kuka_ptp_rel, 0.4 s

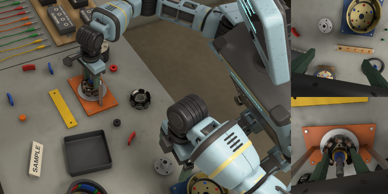R joints 123 55 -90 89 90 -91 -163, 564 -362 72, 0 0 -100, 29 -96 1, 49. L joints 139 30 -85 101 -74 100 -107, 486 112 217, 1 -1 -100, 0 100 -1, 110. Torso joints 322. Base. Camera 810 479 1029, -32 -56 -76, -91 40 9

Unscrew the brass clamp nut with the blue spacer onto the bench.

R: PTP_REL {A1 -0.39, A2 -0.19, A3 0.09, A4 -0.44, A5 0.00, A6 -0.01, A7 40.81}
L: PTP_REL {A1 -0.21, A2 0.02, A3 -0.13, A4 0.06, A5 -0.14, A6 -0.17, A7 -0.01}
SET_torso({t1 1.7})
